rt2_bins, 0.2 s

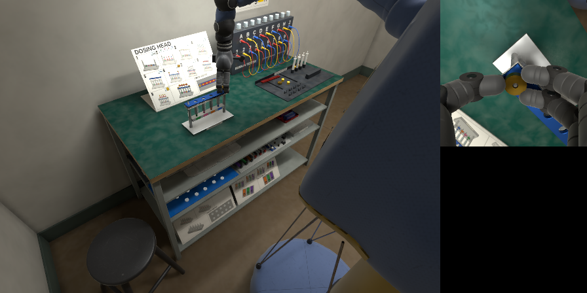R 716 -96 941, 0 0 -100, -66 76 0, 16, tips 0 -21 158, 15 18 160, -15 18 160. Base. Camera 26 554 1474, 54 -49 -68, -67 -74 -1

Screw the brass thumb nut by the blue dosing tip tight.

0 127 128 128 128 128 58 253 128 128 128 128 128 128 128 128 128 128 128 128
